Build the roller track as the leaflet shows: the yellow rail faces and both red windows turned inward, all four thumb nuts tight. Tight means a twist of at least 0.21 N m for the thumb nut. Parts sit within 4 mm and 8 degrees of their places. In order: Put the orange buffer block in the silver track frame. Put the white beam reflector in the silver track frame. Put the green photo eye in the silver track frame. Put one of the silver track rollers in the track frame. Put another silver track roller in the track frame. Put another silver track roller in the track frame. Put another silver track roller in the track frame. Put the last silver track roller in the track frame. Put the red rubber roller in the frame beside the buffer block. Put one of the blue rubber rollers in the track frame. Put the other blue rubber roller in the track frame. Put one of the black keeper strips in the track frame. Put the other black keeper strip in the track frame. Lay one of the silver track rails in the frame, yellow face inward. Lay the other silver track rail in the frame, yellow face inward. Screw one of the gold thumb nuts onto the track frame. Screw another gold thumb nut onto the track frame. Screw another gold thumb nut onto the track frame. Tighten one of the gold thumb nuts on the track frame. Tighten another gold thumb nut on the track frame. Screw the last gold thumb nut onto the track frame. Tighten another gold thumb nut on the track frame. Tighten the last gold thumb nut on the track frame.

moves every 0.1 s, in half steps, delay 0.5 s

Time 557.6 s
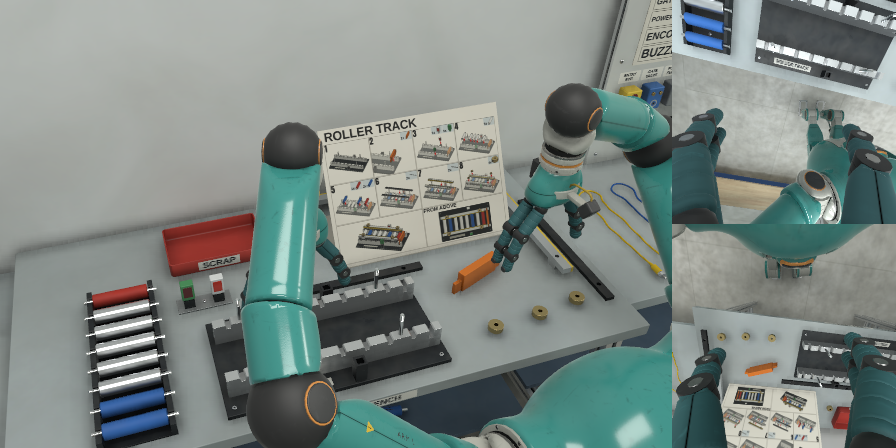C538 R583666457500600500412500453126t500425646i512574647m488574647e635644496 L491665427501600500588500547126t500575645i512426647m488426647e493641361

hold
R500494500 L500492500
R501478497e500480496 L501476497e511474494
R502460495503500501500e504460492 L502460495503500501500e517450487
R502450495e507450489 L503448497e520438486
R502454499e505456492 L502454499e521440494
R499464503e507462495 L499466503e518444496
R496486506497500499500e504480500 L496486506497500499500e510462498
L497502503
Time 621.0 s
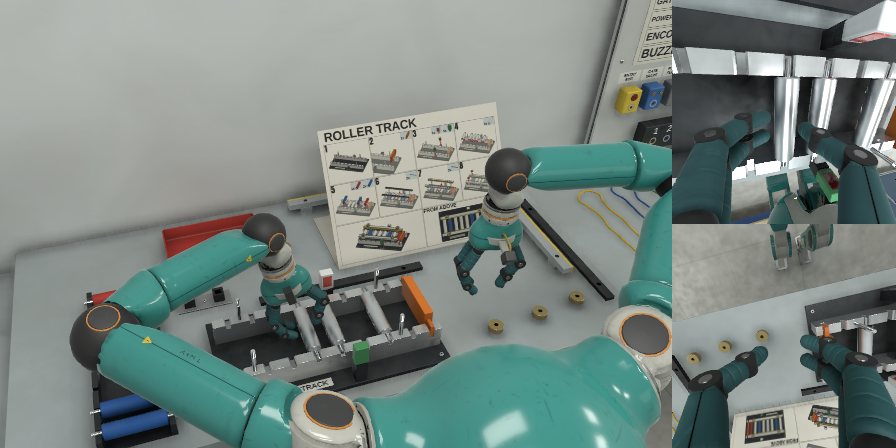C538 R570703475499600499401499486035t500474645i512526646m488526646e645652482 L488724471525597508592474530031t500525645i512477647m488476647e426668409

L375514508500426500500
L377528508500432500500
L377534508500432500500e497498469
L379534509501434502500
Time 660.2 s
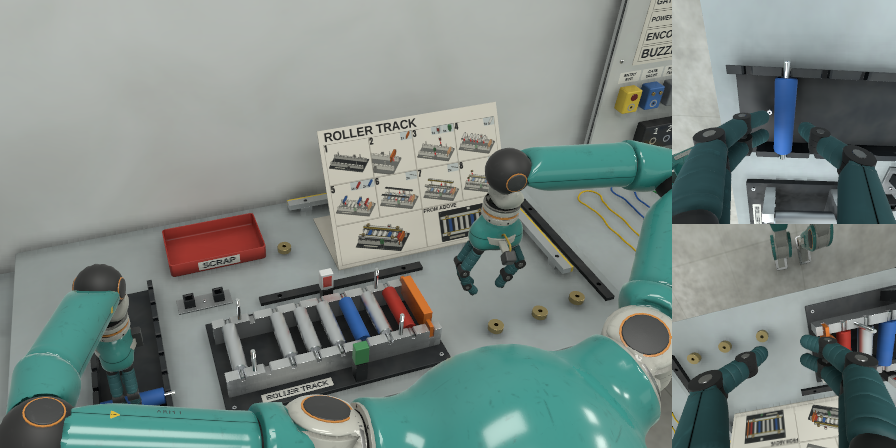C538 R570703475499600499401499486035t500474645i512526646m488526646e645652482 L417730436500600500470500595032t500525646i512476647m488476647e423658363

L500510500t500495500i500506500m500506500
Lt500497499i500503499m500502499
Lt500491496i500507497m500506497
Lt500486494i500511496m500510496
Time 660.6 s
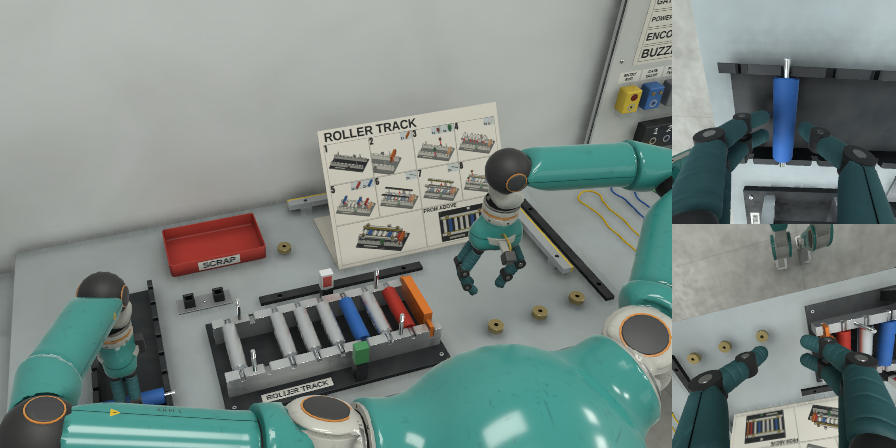C538 R570703475499600499401499486035t500474645i512526646m488526646e645652482 L418736436501600500470500595032t500525646i512476647m488476647e423660364

Lt500485494i500512496m500511496
L500498500t500485495i500513496m500512497
L500482500
L503462501
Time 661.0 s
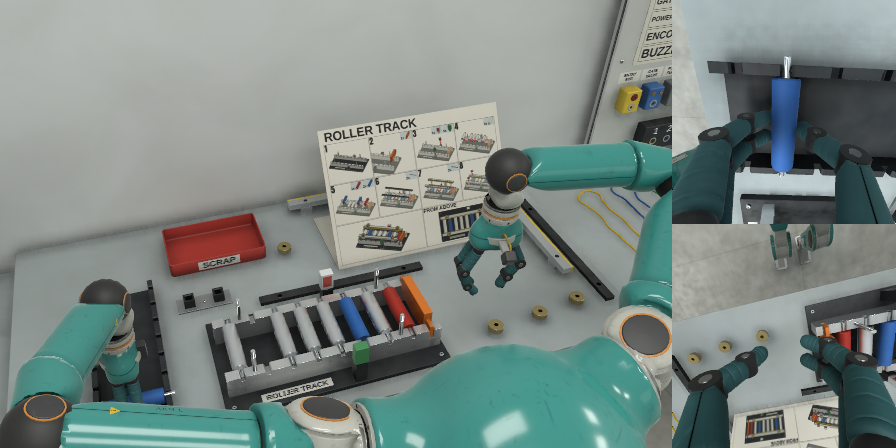C538 R570703475499600499401499486035t500474645i512526646m488526646e645652482 L418738436500600500470500595025t500521646i512480647m488480647e423660364

L510446505503502501500t500485494i500512496m500511496
L524436512501506502500
L546426526500518500500
L566420539499530498500
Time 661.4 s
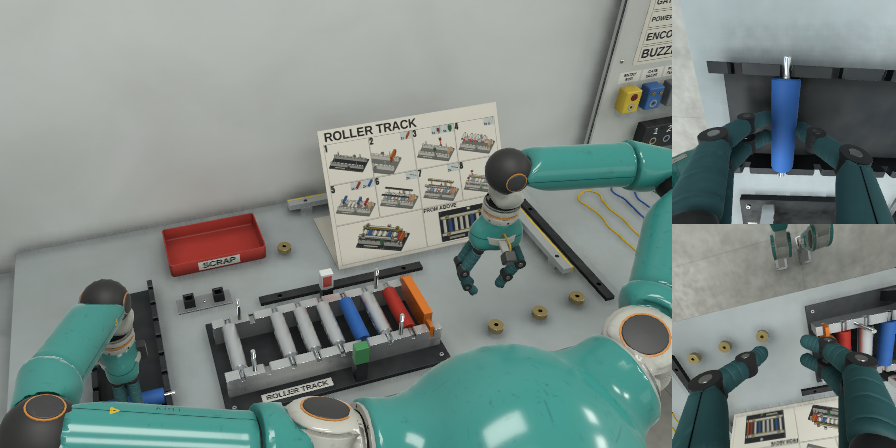C538 R570703475499600499401499486035t500474645i512526646m488526646e645652482 L418738436501600500470501595022t500520645i512480647m488481646e423660364

L579420545500542500500
L583424546500552500500e495496562
L586424547500556500500e499490571
L584426547500556500500
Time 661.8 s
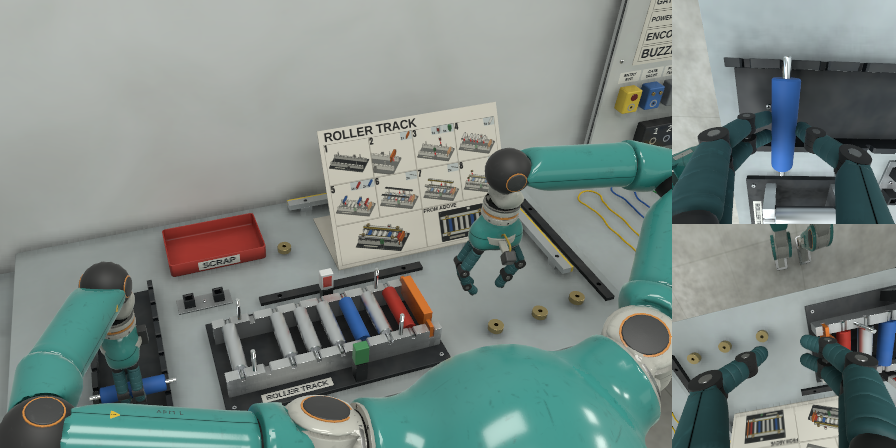C538 R570703474499600499401499486035t500474645i512526646m488526646e645652482 L421725438500600500473500596022t500520645i512480647m488481646e423658364

L587436549498560501500
L589444550500568500500
L583474546500576500500
L572512539498580501500
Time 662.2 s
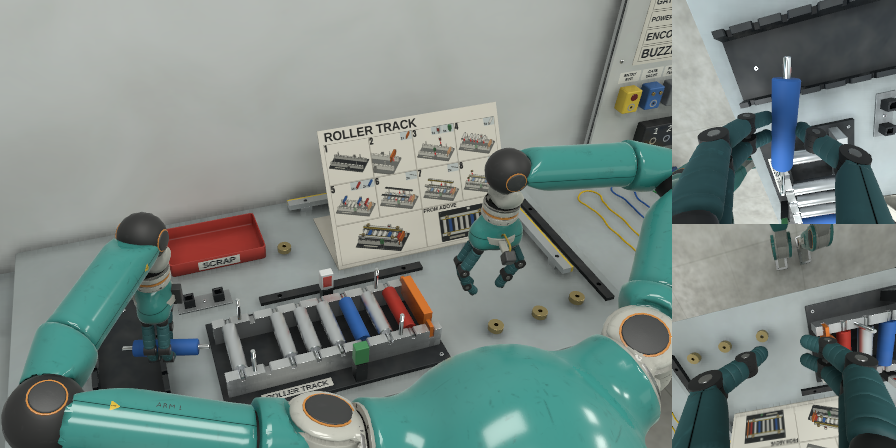C538 R570703475499600499401499486035t500474645i512526646m488526646e645651482 L436711446500600501502499600022t500520645i512480647m488481646e422659373

L555556533498582501500
L540588526499578498500e500530530
L525604514499560498500e495536515
L515604507502540499500e494534507
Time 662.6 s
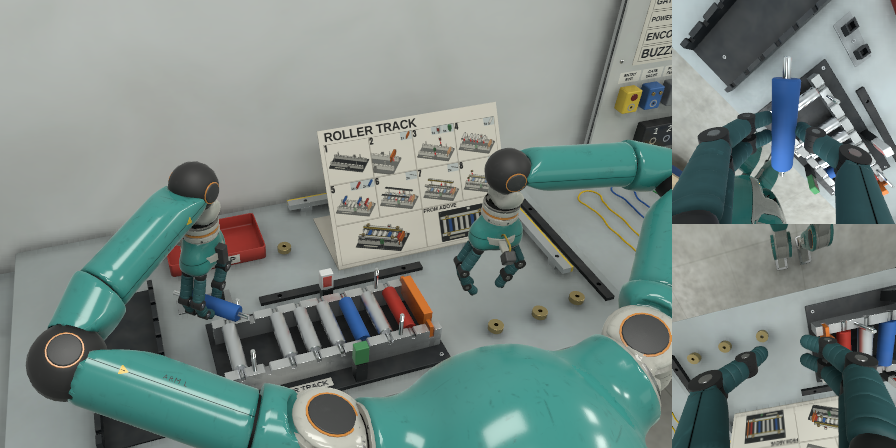C538 R570703475499600499401499486035t500474645i512526646m488526646e645651482 L457695458500600501553499585022t500520645i512480647m488481646e424657396

L505584502502518499500
L501556502502506499500
L500526500
hold
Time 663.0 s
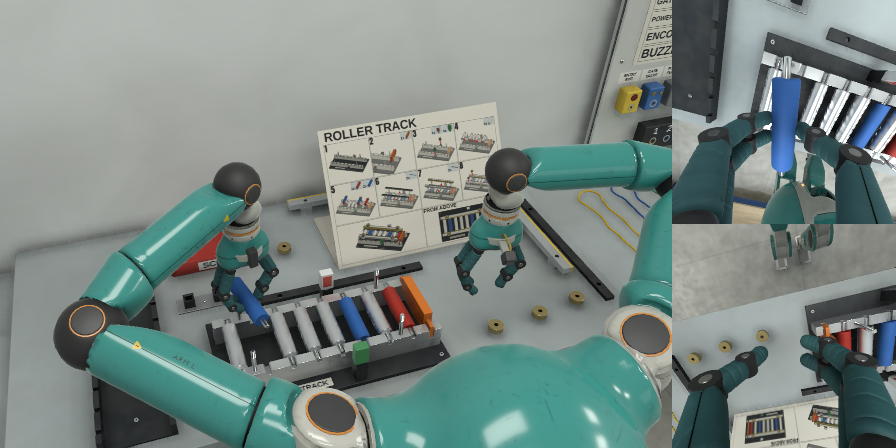C538 R570703475499600499401499486035t500474645i512526646m488526646e645651482 L468709464500600500591500542022t500520645i512480647m488481646e425663405

L500500500
hold
hold
hold
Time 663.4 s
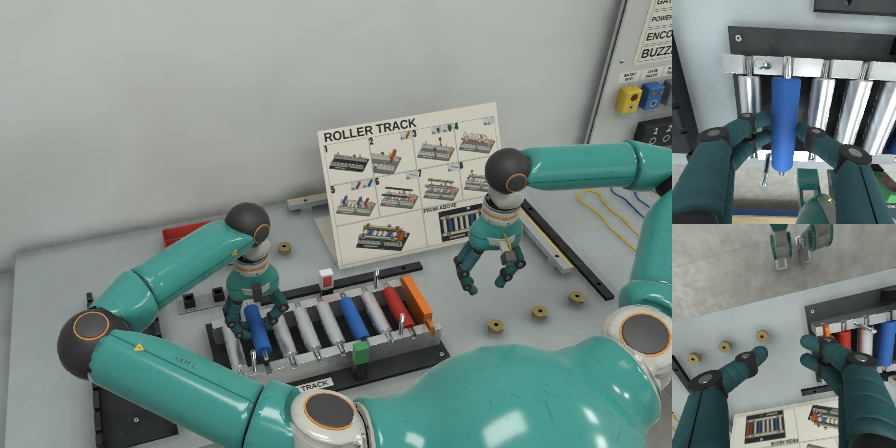C538 R570703475499600499401499486035t500474645i512526646m488526646e645651482 L469725465501600500596499530022t500520645i512480647m488481646e424668405

L499500498
L501504497498498501500
L504510499
L502512499
L500510500
L500510500
L502510499
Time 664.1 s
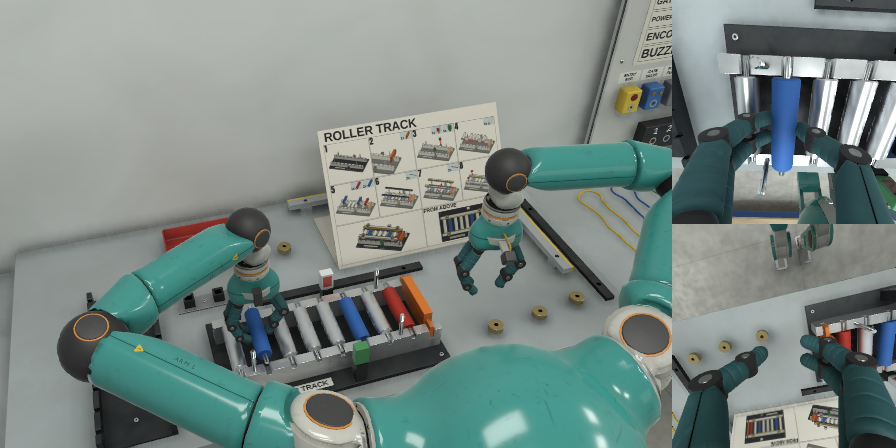C538 R570703475499600499401499486035t500474645i512526646m488526646e645651482 L469725465501600500595499530022t500520645i512480647m488481646e424668405

L500510500
L500510500
L500510500
L500508500
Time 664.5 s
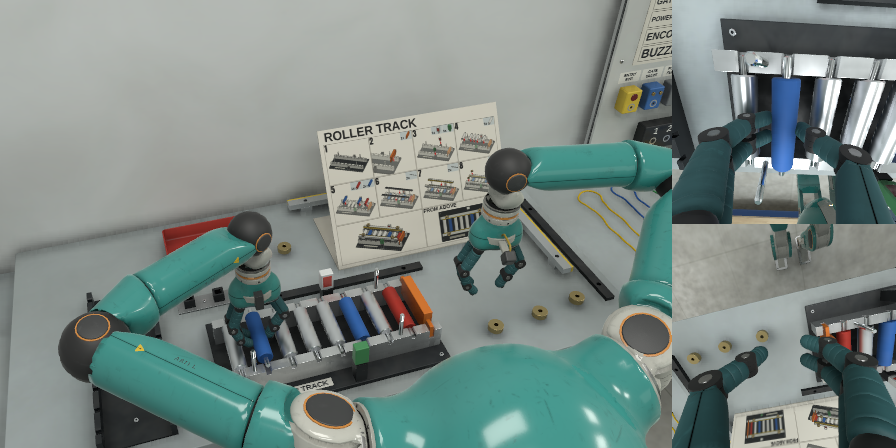C538 R570703475499600499401499486035t500474645i512526646m488526646e645651482 L470728465500600500595500531022t500520645i512480647m488481646e424669405

hold
hold
L499498498t500489496i500509497m500509497
L499494498499500498500t500496499i500503499m500503499
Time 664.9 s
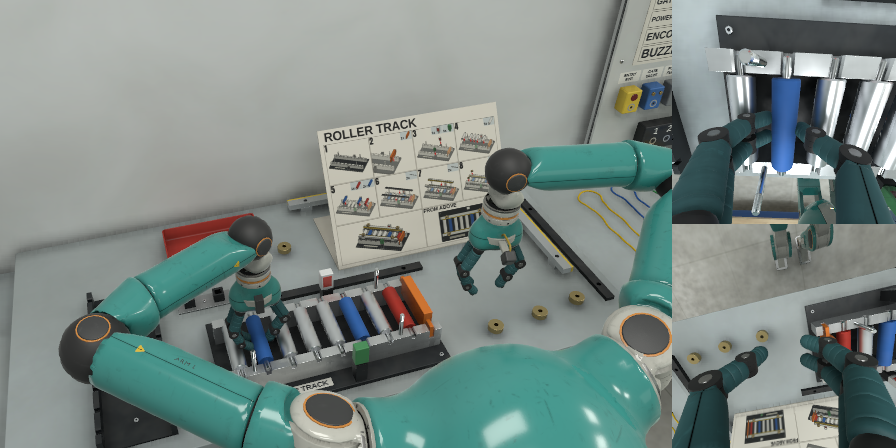C538 R570703475499600499401499486035t500474645i512526646m488526646e645651482 L470730465500600500595500531022t500520645i512480647m488481646e424670405

L500494500t500501500i500499500m500499500
Lt500502500i500498500m500498500
L500498500t500503500i500497500m500497500
Li500497500
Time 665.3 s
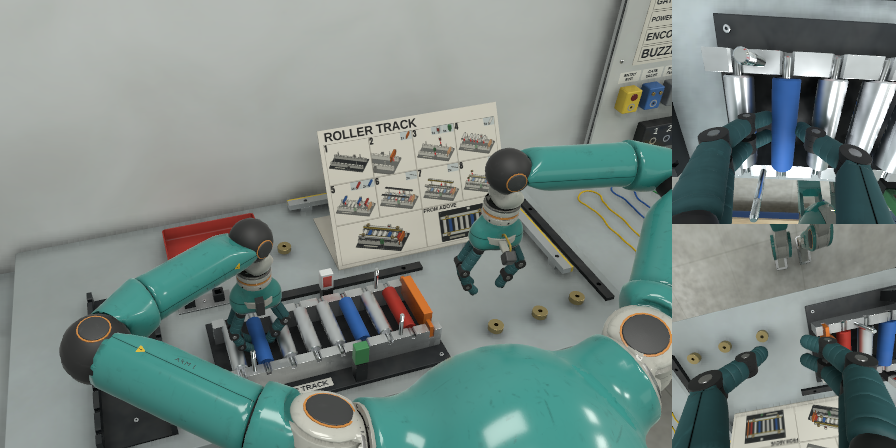C538 R570703475499600499401499486035t500474645i512526646m488526646e645651482 L470731465500600500595500531022t500520645i512480647m488481646e424670406

Lt500502500m500498500
L500494500
L500476500t500501500m500499500
L489454498
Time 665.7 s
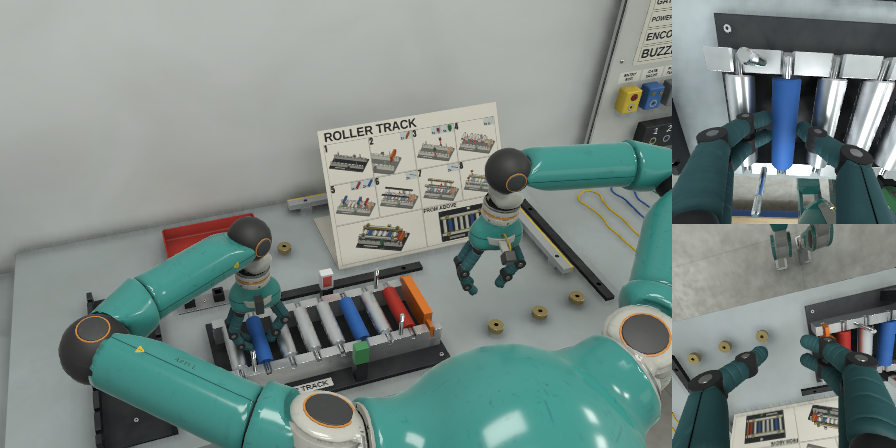C538 R570703475499600499401499486035t500474645i512526646m488526646e645651482 L470730465501600499595499531026t500522645i512479647m488479647e424670405

L461440487
L429434475
L404436467
L392442464
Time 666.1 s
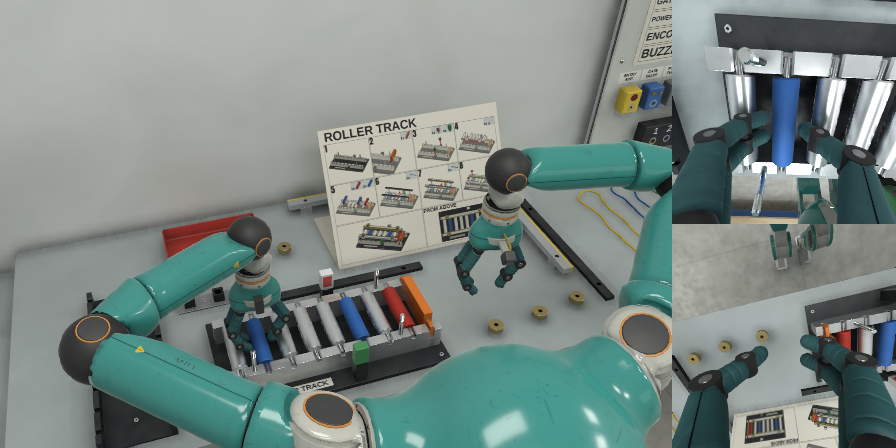C538 R570703475499600499401499486035t500474645i512526646m488526646e645651482 L470729465501600499595499531031t500524645i512476647m488477647e424670405

L387448461
L397454464
L419464473
L448478481
